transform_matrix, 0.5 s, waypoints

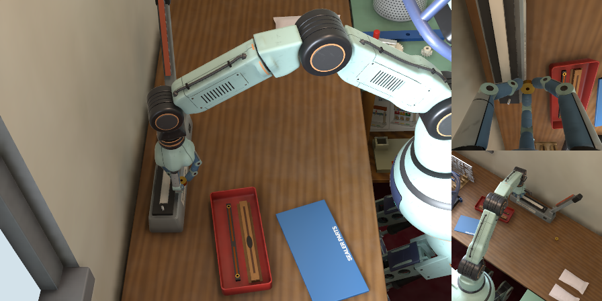R 568 137 106, 0 -1 -100, -89 45 0, 19, tips 0 -16 146, 16 9 146, -16 9 146. Base. Camera 287 1017 1317, 12 -62 -77, -99 -9 -8
matrix: -0.453 -0.891 0.002 0.568 -0.891 0.453 -0.006 0.137 0.004 -0.004 -1.000 0.106; gripper: 0.019; thumb: 0.000 -0.016 0.146; index: 0.016 0.009 0.146; middle: -0.016 0.009 0.146
base: 0.000 0.000 0.000

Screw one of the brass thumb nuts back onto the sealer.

matrix: 0.066 -0.998 0.001 0.608 -0.998 -0.066 0.003 0.198 -0.003 -0.001 -1.000 0.128; gripper: 0.004; thumb: 0.000 -0.006 0.142; index: 0.003 0.002 0.140; middle: -0.003 0.002 0.140
